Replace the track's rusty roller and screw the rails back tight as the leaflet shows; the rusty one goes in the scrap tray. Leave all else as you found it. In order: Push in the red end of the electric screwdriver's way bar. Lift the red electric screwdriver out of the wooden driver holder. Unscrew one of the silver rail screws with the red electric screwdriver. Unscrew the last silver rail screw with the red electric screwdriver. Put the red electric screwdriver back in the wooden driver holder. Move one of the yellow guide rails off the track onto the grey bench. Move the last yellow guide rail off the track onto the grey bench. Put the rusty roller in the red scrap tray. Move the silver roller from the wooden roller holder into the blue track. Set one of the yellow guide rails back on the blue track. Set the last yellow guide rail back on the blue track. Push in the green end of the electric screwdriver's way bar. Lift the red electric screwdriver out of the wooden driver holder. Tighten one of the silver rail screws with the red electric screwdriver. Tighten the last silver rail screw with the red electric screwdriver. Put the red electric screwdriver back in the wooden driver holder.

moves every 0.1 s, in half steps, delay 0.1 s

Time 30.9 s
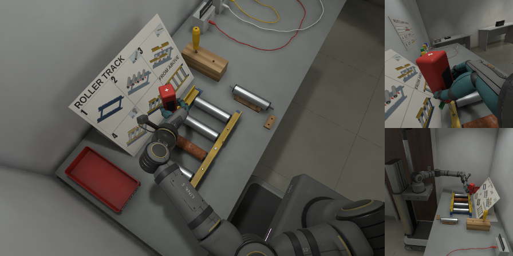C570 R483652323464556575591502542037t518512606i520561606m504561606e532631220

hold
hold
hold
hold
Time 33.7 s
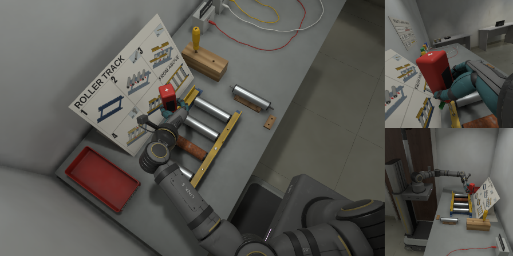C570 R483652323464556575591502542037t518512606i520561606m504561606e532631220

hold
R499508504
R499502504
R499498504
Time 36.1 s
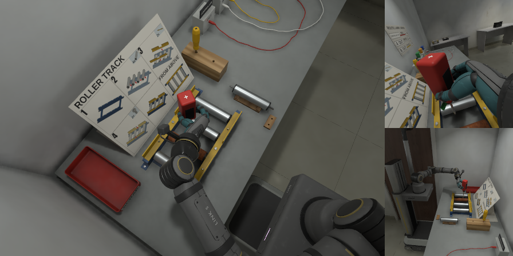C570 R500643311464556575591503542037t514512606i519561606m503561606e540627201

R597496437
R585498447503502499500e567514438
R568502458e557520451
R545510472e539518470
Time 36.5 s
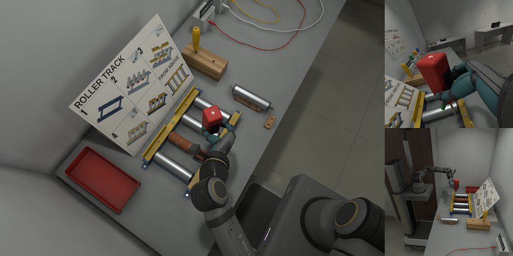C570 R517642300463555575591503542037t514512606i519561606m503561606e552627186

R527520485500502500500
R513518494
R504514500
hold
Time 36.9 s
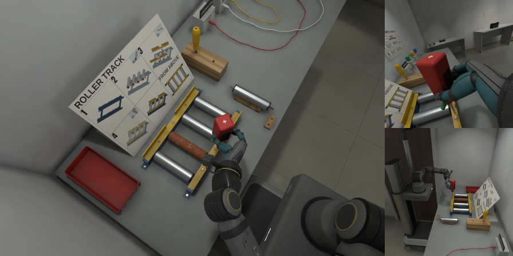C570 R523645296464555576591502542037t514512606i519561606m503561606e558630182

R499504502
hold
hold
hold
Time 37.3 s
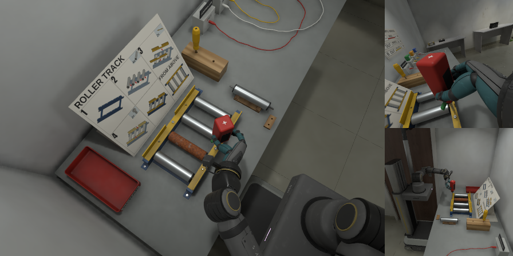C570 R523646296464555576591502542037t514512606i519561606m503561606e558631182

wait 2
R500512506
R498524510
R498528510
R499526508
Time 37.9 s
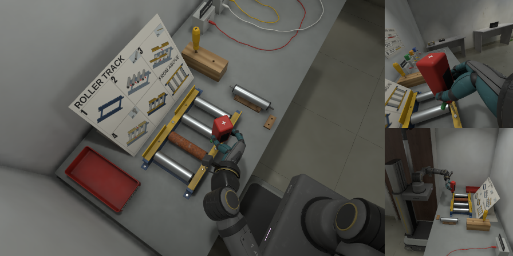C570 R523649297464555576591502542037t514512606i519561606m503561606e557631182

R500522504
R501522503
R502520501
R502518501
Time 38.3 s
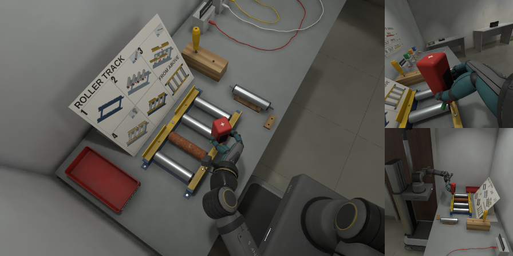C570 R522653297464554576591502542037t514512606i519561606m503561606e557633183

R501516503
hold
R497512503
hold
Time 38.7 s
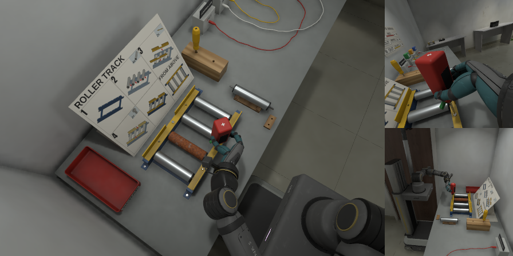C570 R523654297464554576591502542037t517512606i520561606m504561606e557634183

hold
hold
R499504504
R499498504
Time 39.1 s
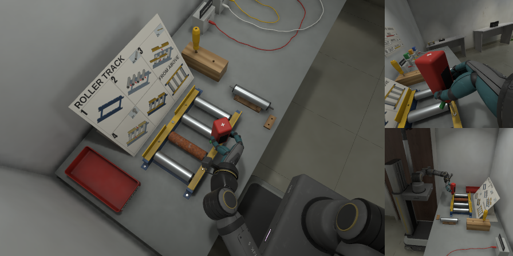C570 R523654297464554576591502542037t518512606i520561606m504561606e557634183

R499492504
R499488504
R499482504
R501478503
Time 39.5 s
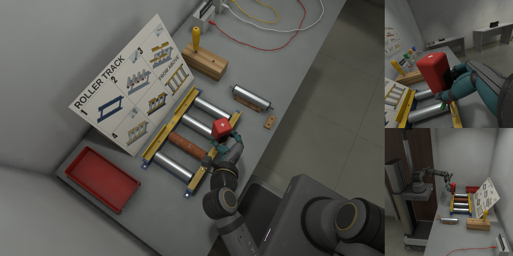C570 R522653297464555576591502542037t514512606i519561606m503561606e557633183

R501476503
R501480503
R499484502
R499488502
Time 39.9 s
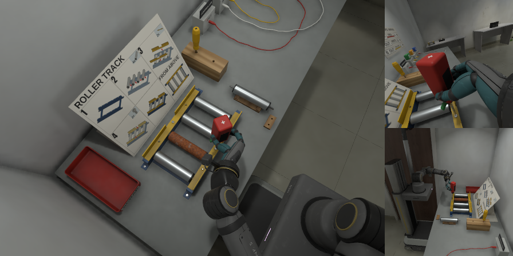C570 R522649297464555576591502542037t514512606i519561606m503561606e557631183

hold
hold
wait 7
R501512503
R501522503
